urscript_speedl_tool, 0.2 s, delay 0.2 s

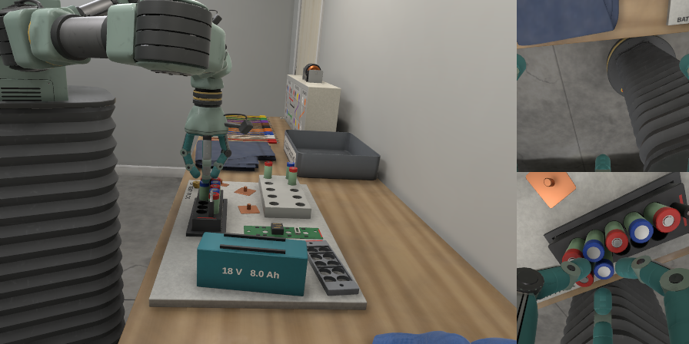R -99 271 820, -1 100 0, -78 0 -62, 27, tips 0 -21 147, 19 11 147, -19 11 147. L -212 48 1218, 0 100 0, 47 0 -88, 142, tips 0 82 147, 71 -41 147, -71 -41 147. Base. Camera 379, 2 30 95, 100 -6 0

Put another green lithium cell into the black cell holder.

speedl(in_tool([-0.056, -0.208, -0.014, 0.00, 0.00, 0.00]), a=5) # right
rq_move(201) # right
set_thumb([0.000, 0.000, 0.000]) # right
set_index([0.000, 0.000, 0.000]) # right
set_middle([0.000, 0.000, 0.000]) # right
speedl(in_tool([0.000, 0.000, 0.000, 0.00, 0.00, 0.00]), a=5) # left
rq_move(0) # left
set_thumb([0.000, 0.000, 0.000]) # left
set_index([0.000, 0.000, 0.000]) # left
set_middle([0.000, 0.000, 0.000]) # left
set_base([0.000, 0.000, 0.00])
